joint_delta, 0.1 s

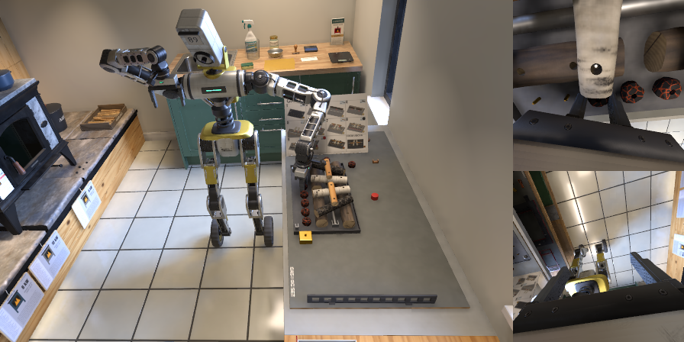R joints 147 43 -107 113 -43 97 -113, 303 -157 431, 0 0 -100, 0 -100 0, 110. L joints 48 71 -69 95 75 -73 94, 396 405 28, 0 0 -100, 94 -34 0, 33. Torso joints 466. Base. Camera 1615 348 1037, -80 -10 -60, -6 99 -9

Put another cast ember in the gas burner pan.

L500500500500500500500512 B500500500
